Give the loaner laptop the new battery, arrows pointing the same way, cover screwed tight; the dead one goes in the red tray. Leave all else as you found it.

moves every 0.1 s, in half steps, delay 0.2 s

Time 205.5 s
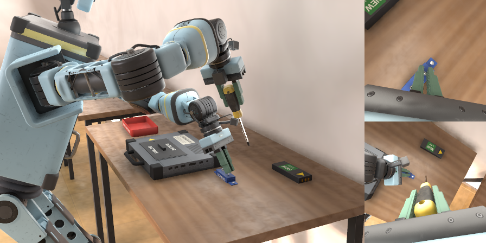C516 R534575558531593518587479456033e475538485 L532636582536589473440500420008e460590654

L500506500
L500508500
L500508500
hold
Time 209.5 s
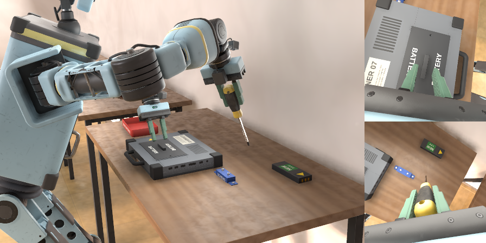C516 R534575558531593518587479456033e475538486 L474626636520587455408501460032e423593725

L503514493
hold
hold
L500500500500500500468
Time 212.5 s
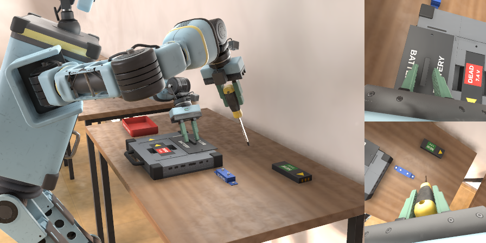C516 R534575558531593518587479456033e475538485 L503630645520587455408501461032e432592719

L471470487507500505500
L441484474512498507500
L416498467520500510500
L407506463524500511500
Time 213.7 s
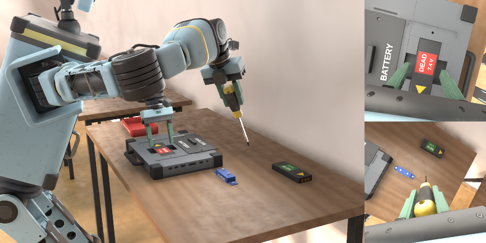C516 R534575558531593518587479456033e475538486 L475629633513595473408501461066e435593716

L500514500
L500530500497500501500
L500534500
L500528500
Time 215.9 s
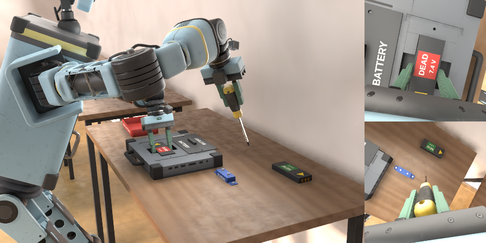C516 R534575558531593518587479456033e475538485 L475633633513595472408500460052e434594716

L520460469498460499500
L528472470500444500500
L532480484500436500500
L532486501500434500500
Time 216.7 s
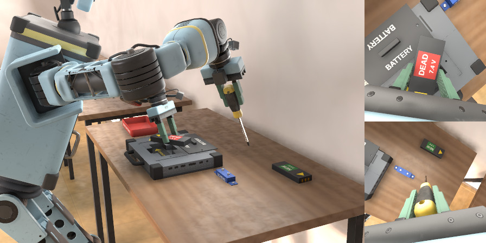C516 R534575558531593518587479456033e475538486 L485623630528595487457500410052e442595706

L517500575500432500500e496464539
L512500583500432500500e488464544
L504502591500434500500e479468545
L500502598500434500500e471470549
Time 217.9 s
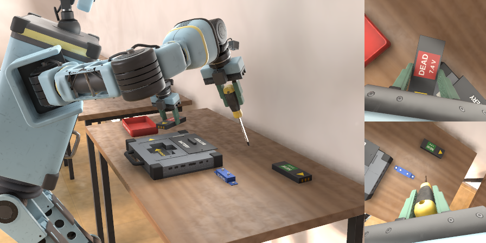C516 R534575558531593518587479456033e475538485 L479624695515595528590499456052e417580735

L427504599499444502500e414464536
L421504592500446500500e412456531
L415502584502448501500
L410504575502450501500
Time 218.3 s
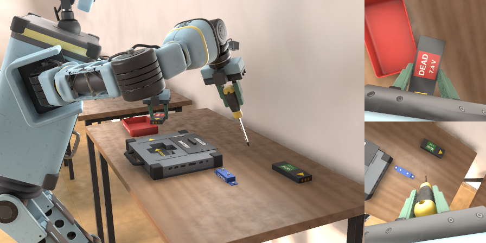C516 R534575558531593518587479456033e475538485 L466625715503595531600500493052e403574741

L416506560500458500500
L427508546500468500500
L449512528499478502500
L469514514499486502500
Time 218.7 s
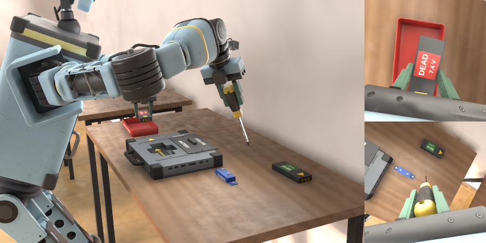C516 R534575558531593518587479456033e475538485 L447627730493595531596499527052e384562745

L485508505
hold
hold
hold
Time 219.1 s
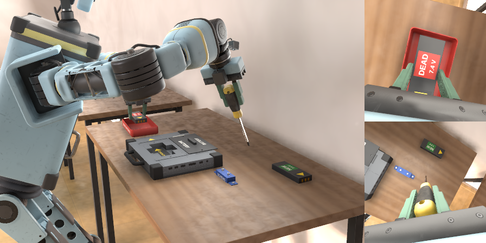C516 R534575558531593518587479456033e475538485 L441629733489595530594500535052e378557745

L508516496
L515534493500502500500
L513544494
L505542498
L501532498498500499500
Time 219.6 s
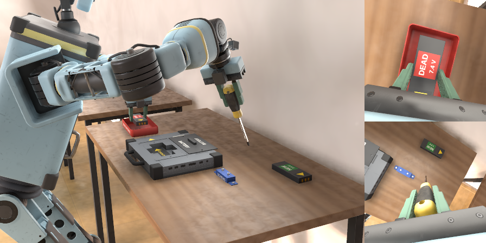C516 R534575558531593518587479456033e475538485 L443633732489595530594500535052e380560745

L499518497
L501506498
hold
hold
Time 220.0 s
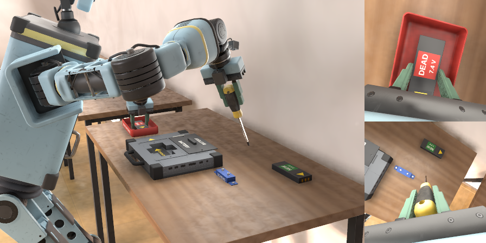C516 R534575558531593518587479456033e475538486 L444640732490595529594500535052e382563745

L500504500498500499514
hold
hold
hold
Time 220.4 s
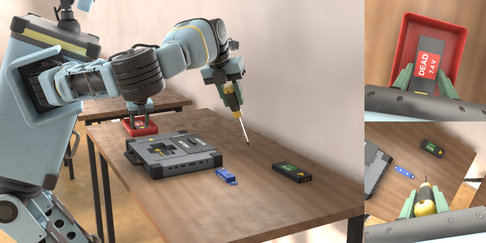C516 R534575558531593518587479456033e475538486 L444640732490595530594499535058e382564745

L500496500
L500478500
L503458499500500500514
L514450490497498501500
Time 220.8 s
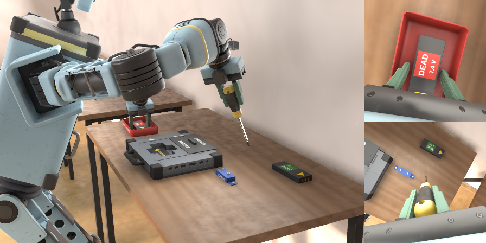C516 R534575558531593518587479456033e475538486 L444640732490595529594500535066e382563745

L533452480497494503500
L563470464494486504500
L591488451490480505500
L606498446490480505500
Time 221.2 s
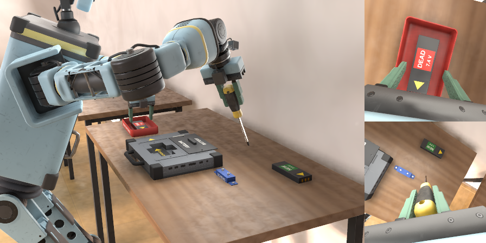C516 R534575558531593518587479456033e475538486 L449630729488596527593501538080e388567744

L610502445492482504500
L611504448493482502500e614542453
L612504452494484500500e609514453
L614502457496488499500e604502449
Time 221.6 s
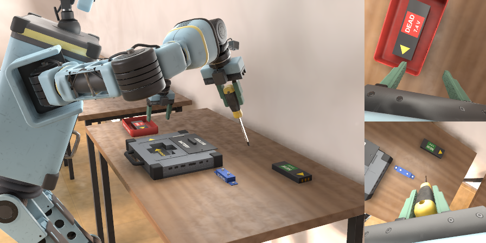C516 R534575558531593518587479456033e475538486 L468629718482597518587507549080e407578739

L617502461498490495500e600502439
L619502461501492492500
L617502462503496491500
L613502459504496489500
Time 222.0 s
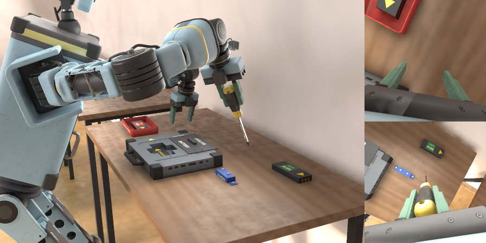C516 R534575558531593518587479456033e475538486 L497629707481597512581508558080e436580722

L612500457506496489500
L599500458505496491500
L582500464503494493500
L558500475
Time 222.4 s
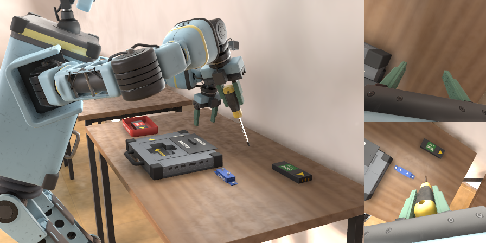C516 R534575558531593518587479456033e475538486 L521629698486598515579502561080e454576703

L537500486501498496500
L519502494
hold
hold
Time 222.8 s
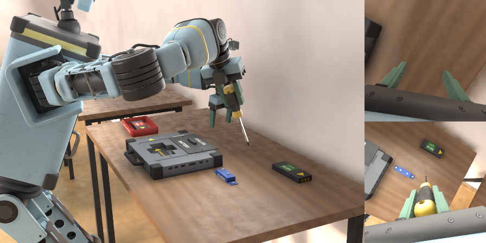C516 R534575558531593518587479456033e475538486 L532629693488598515577500564080e461572691

L501500503
hold
hold
hold
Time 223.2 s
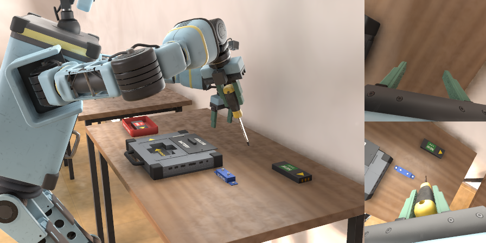C516 R534575558531593518587479456033e475538486 L532629693489598515577499564080e461572691

B501498499
B502494497
B504489494
L501500496500498500500 B506484492
B507480490
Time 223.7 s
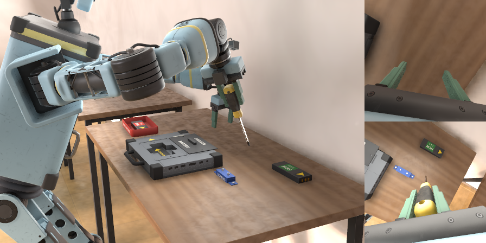C516 R534575557531593518587479456033e475538484 L533629692489598515577499563080e462572690

L501500498500500500500 B509477488
B510474486
B511471485
B512468484
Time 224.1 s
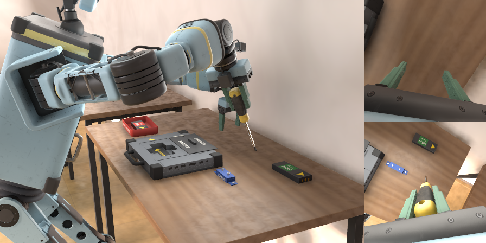C516 R537575545532593517586479453033e476538474 L540629679489598515579499561080e470572680

B512465482
L500500500 B513463481
B514463481
B514463481
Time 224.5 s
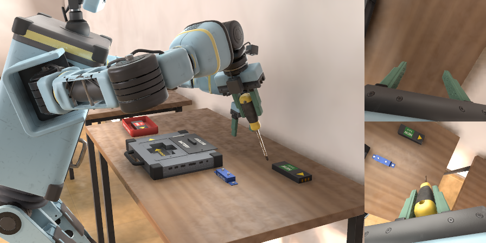C516 R542575525533593515583479449033e477538457 L552629659490598516582499557080e481572664

B513462480
B513462480
B513464481
B513466482
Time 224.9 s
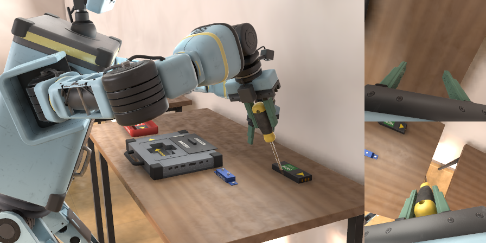C516 R547575501533593513580479444033e478538437 L564629634491598516585499552080e494572643

B512468484
B511470485
B510473486
B508477488
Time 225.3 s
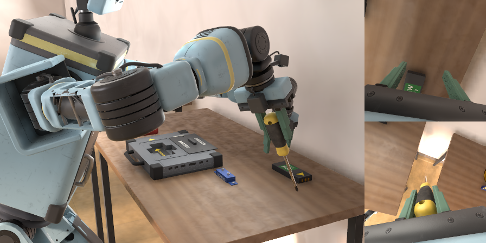C516 R550575476534593511577479439033e477538415 L576629608492598517588499547080e507573619

B507481490
B506485492
B504489494
B502493496
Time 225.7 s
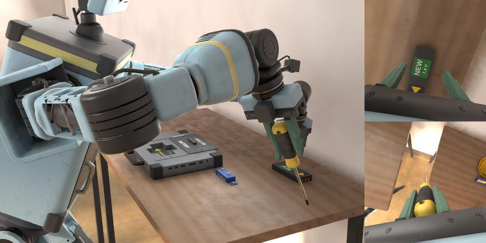C516 R551575462535593510575479437033e476538406 L581629594492598517590499544080e511572609

hold
hold
hold
hold
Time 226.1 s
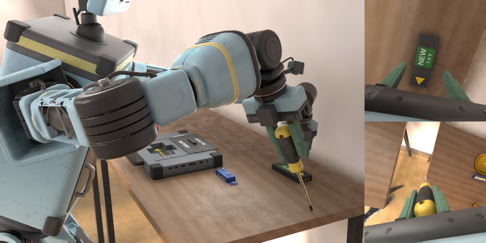C516 R551575457535593510574479436033e476538401 L582629588493598517590499543080e513572604

hold
hold
hold
L500502500
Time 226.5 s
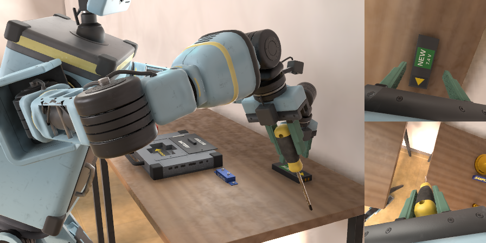C516 R551575458535593510574479436033e476538402 L582629589493598517590499543080e513573605

L499512502
L501522503
L500524504
L499518502
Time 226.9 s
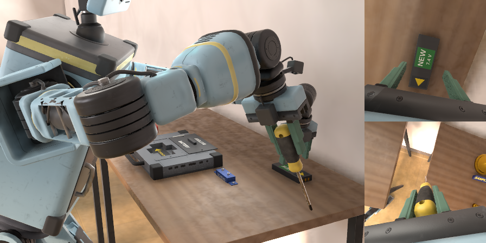C516 R551575457535593510574479436033e476538402 L582632589493598517590499543080e513573604

L499510502
L500504500
hold
hold
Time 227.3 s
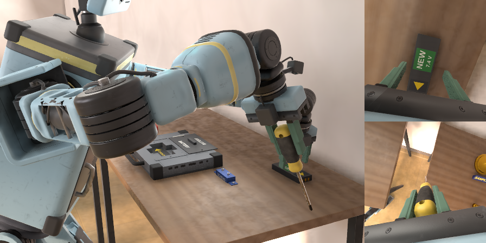C516 R551575457535593510574479436033e476538402 L582634589493598517590499543080e513574603

L494516500497500501500
L489530500
L490534503498500499500
L497526503
hold
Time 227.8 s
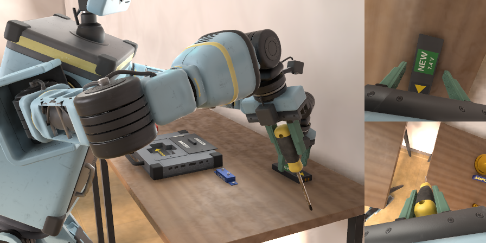C516 R551575457535593510574479436033e476538402 L581638589492598516590500543080e512577605

L500504500
hold
L500500500500500500460
L500500500500500500460
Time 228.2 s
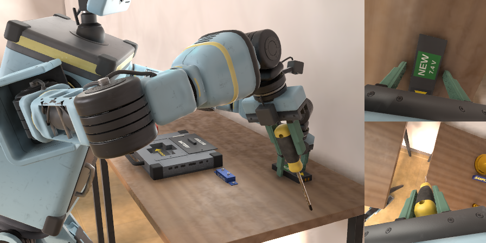C516 R551575457535593510574479436033e476538402 L581641589493598516590500543080e512578605

L500500500500500500460
L500500500500500500460
L500500500500500500490
L500500500500500500490
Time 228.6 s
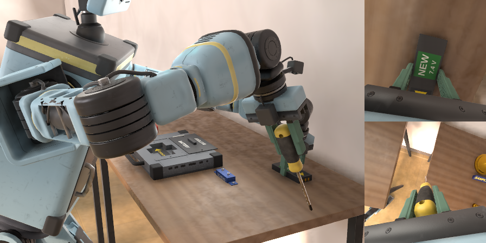C516 R551575457535593510574479436033e476538402 L581641590493598516590500543052e512578605

L500500500500500500490
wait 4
L498482499500506500500
L494466498500516500500
L488470493500536500500
L480486486503554499500
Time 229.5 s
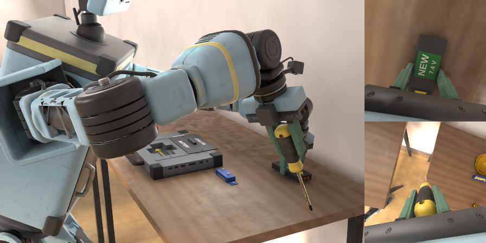C516 R551575457535593510574479436033e476538402 L581639589493598516592500540052e512578606

L475494482503564499500
L473496481503568499500
L469496480501568498500
L468494477500568496500
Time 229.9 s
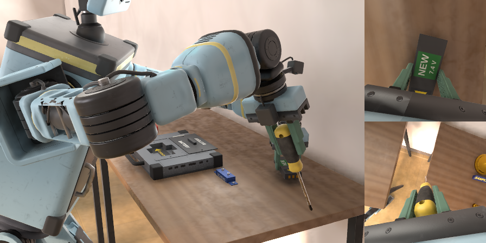C516 R551575457535593510574479436033e476538402 L576636586503598519600498493052e509579617

L466490477499568497500
L462490475499568497500
L461488473497568497500
L459486472496568499500
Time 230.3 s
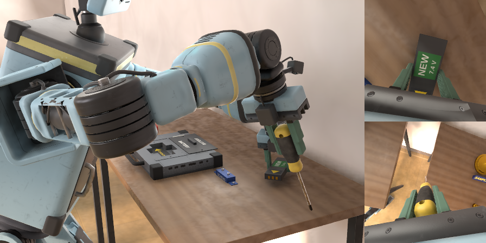C516 R551575458535593510574479436033e476538402 L569635582513598515586496450052e506580624

L458482469496568499500
L454482468496568499500
L451480467496568500500
L447480465497568501500
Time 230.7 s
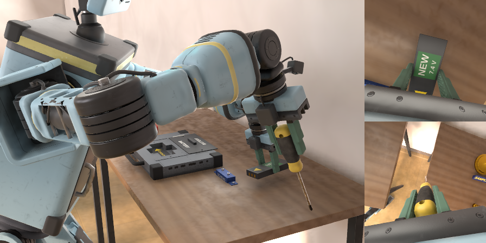C516 R551575457535593510574479436033e476538402 L561632575520598504550493414052e502580633

L445478464497568501500
L442478466497568501500
L441476463497568503500
L437478462497568503500
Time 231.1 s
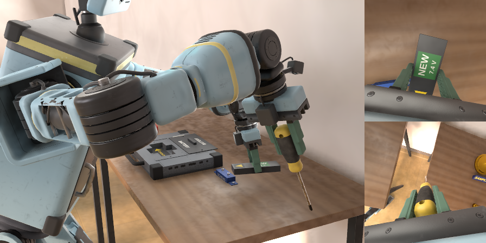C516 R551575457535593510574479436033e476538402 L549628568518598492501492400052e500578638

L436480461499568504500
L434480460500568504500e509488493
L434482460501568503500e513486488
L433484462501568503500
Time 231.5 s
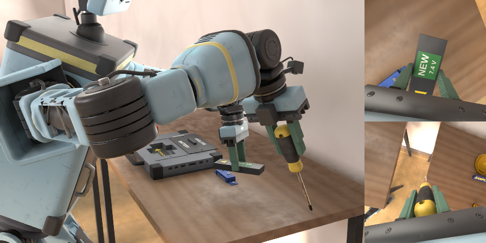C516 R551575457535593510574479436033e476538402 L533623558508598483446490417052e500576638

L433486462501568503500
L439486464501568503500
L447490470502560501500
L455492477502550501500
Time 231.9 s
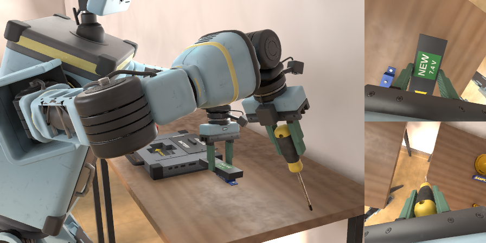C516 R551575457535593510574479436033e476538402 L519620550497599483412490454052e503575634

L468492484502538501500
L482494491502524501500
L491496495500512500500
hold
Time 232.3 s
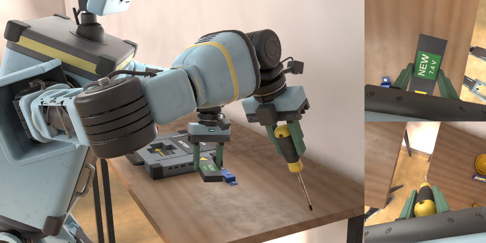C516 R551575457535593510574479436033e476538402 L512619546493599486402490481052e506574630

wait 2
B500501501
B498504502
B497509504
B495513507
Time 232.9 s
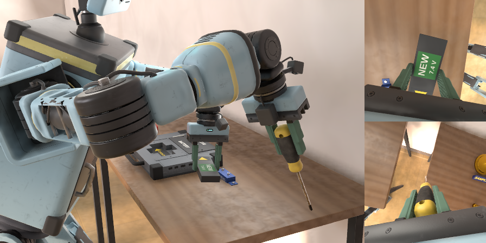C516 R551575458535593510574479436033e476538402 L512618545492599486402490484052e506574629

B493517509
B491521511
L499498502 B490525513
B489529515
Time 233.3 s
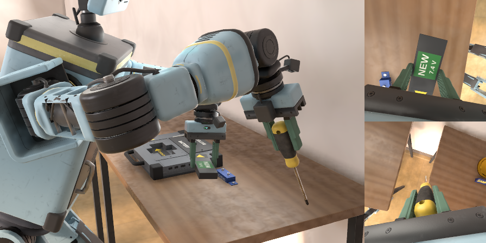C516 R551575467534593511576479438033e476538411 L509618554492599486402490481052e500574639

B488531517
B487533518
B486535518
B486536519
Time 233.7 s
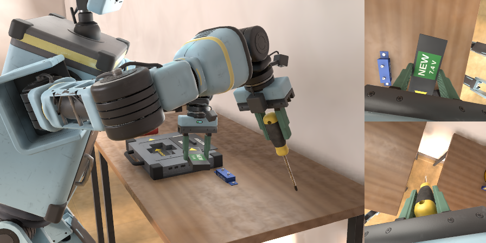C516 R549575487534593512578479442033e478538428 L504618572493599486403490477052e490574657

B485537520
B485537520
B485537519
B486536519
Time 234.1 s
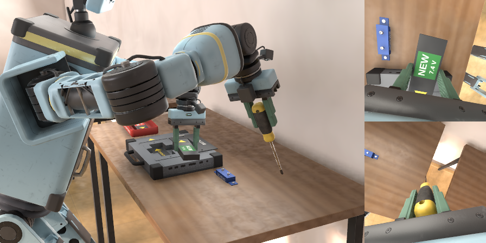C516 R545575511533593514582479446033e478538448 L495618593494599485405490471052e477574677

B486535519
B487533518
B488530516
B489527514
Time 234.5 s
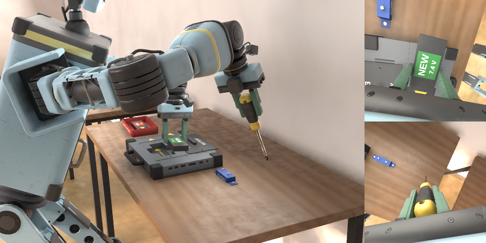C516 R541575531532593516584479450033e477538463 L487618611495599485406490466052e466574692

B491524513
B492521511
B494517509
B495513507
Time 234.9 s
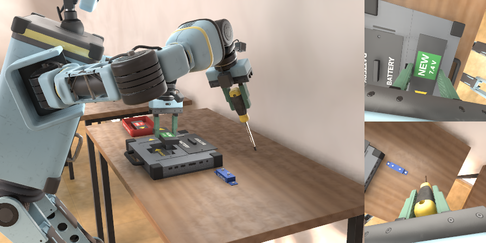C516 R536575551532593517587479455033e476538480 L478618628496599485408490462052e452574709

B497508504
hold
hold
hold
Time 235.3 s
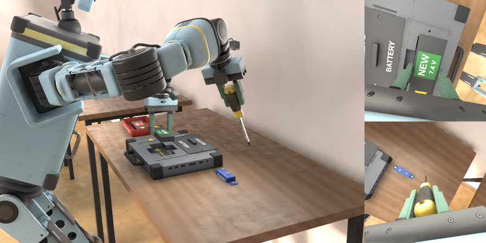C516 R534575558531593518587479456033e475538485 L475618634496599485409490460052e449574713

hold
hold
hold
hold
